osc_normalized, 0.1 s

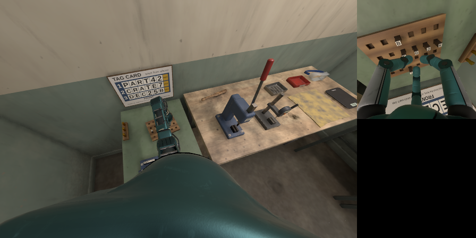R 523 184 88, 7 31 -95, 14 94 32, 20, tips 0 -19 153, 16 9 153, -16 9 153. Base. Camera 99 9 844, 53 7 -84, 12 -99 0

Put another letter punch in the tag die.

[-0.003, -0.050, -0.015, -0.072, 0.080, -0.105, 0.72, 0.000, 0.000, 0.000, 0.000, 0.000, 0.000, 0.000, 0.000, 0.000, 0.000, 0.000, 0.000]
